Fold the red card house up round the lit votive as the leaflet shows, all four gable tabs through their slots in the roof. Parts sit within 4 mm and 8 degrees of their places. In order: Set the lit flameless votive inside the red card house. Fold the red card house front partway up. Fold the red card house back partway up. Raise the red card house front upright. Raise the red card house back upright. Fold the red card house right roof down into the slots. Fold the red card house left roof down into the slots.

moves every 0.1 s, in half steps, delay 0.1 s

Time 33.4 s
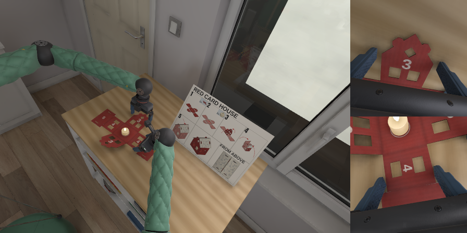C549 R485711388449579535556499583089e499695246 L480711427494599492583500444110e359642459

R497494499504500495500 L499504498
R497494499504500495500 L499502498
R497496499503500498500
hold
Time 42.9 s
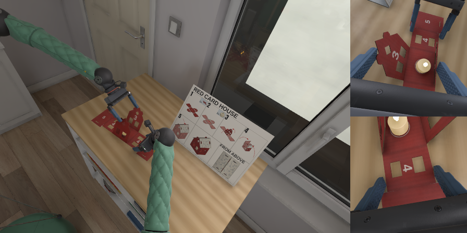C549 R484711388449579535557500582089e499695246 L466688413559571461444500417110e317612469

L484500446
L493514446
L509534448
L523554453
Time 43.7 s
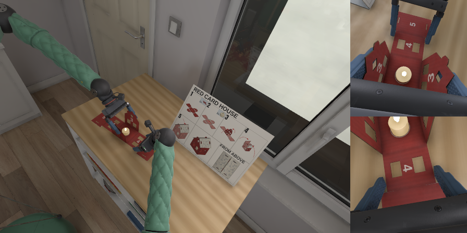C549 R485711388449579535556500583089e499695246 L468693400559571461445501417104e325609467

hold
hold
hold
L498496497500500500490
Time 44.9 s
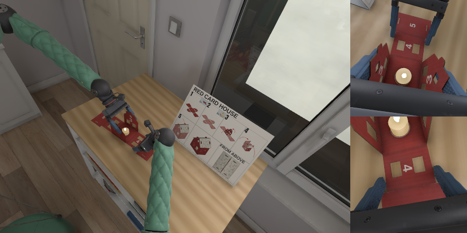C549 R484711388449578535556500583089e499695246 L468693399559570461444501417097e326610467

hold
L498498497500500500490
L495498496
L495498496
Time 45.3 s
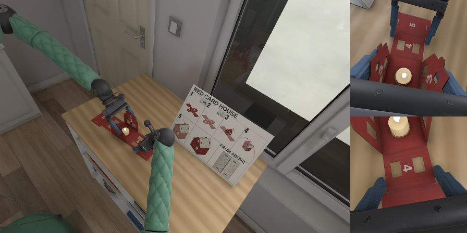C549 R484711388449578535556500583089e499695246 L468693399559570461444500417088e326610467

L498500497501502502500
L501504495
L505506492500500500500
L505504492
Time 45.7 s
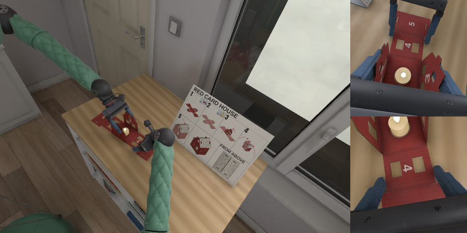C549 R484711388449578535556500583089e499695246 L468694399558571460444500417087e326610467

L505504492
L505504492
L505506492
L505506492
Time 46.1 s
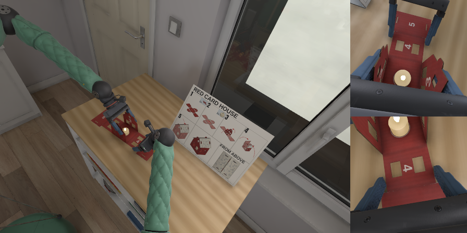C549 R484711388449578535556500583089e499695246 L469696398558571460444500417087e329611467

L505504492
L506504494
L504504495
L501502495
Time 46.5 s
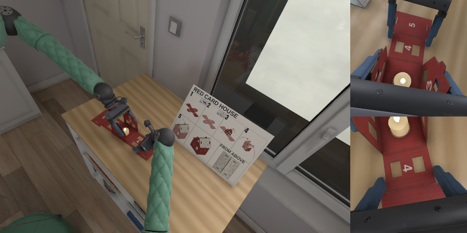C549 R484711388449578535556500583089e499695246 L470697397558571460444500417087e330611467

hold
L500498496
hold
hold
R497490499490500487500 L499498498500500500505
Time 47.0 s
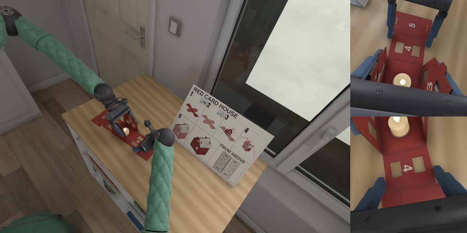C549 R484711388449578535556500583089e499695246 L471698397558571460444500417087e331611467

R497480499483500475500
R494470501483500475500
R490466503487500482500
R486462508
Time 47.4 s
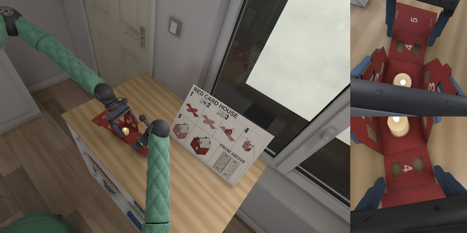C549 R483707388461588526556500583089e502689250 L471698397558571460444500417092e331612467

R481462511
R480468510
R480474510500500500512
R487486505
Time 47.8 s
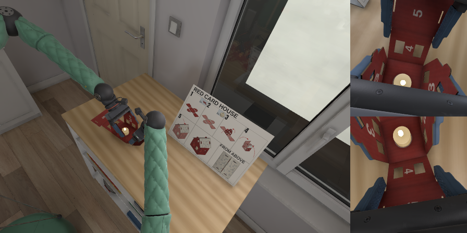C549 R480700391463590525556500583089e503685255 L471698397558571460444500417092e331612467

R494492501
R499496498
R502496496
R517498485505500504500
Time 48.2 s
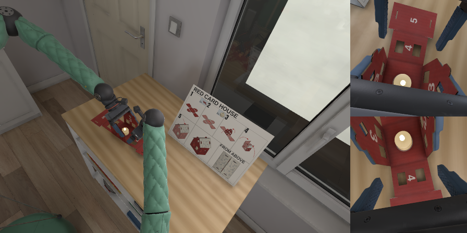C549 R479699391463590525556500583101e504684257 L471698397558571460444500417092e331612467

R536498471508500509500
R563498453511500514500
R579496441513500518500
R582502439514500520500
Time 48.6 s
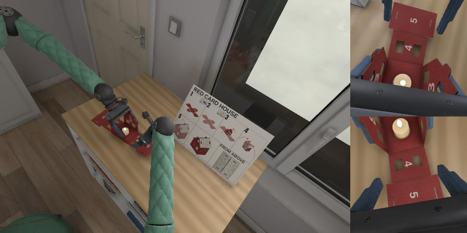C549 R491699383455584531556500583101e504686245 L471698397558571460444500417092e331612467

R578510444515500521500
R559530455516500523500
R538544470516500523500
R508542493514500520500
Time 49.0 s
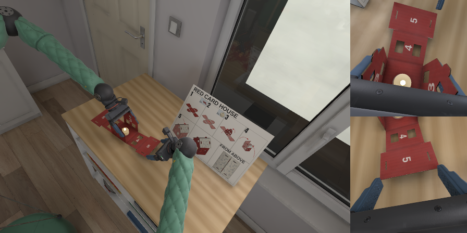C549 R504703374443573539556500583101e502690235 L471698397558571460444500417092e331612467

R485528509511500514500
R474498518507500508500
R473472516
R473450516
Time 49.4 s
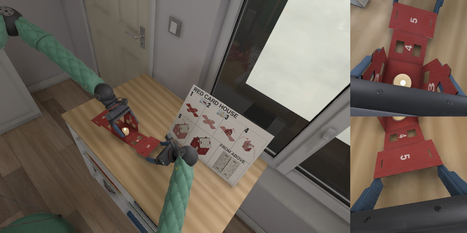C549 R501707376437564543556500583101e498697234 L471698397558571460444500417092e331612467

R471438517497500499500
R467434522496500498500
R460434526497500495500
R453440530496500493500
